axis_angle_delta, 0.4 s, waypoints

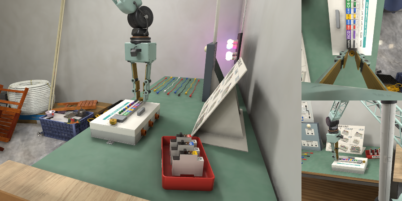R 602 708 942, 0 0 -100, -99 12 0, 31. Base. Camera 937 -92 1202, -32 89 -31, 94 34 0

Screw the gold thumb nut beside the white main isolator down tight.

position: 0.4 -0.8 0.0; rotation: 0.01 -0.01 1.00 7.6
base: 0.0 0.0 0.0
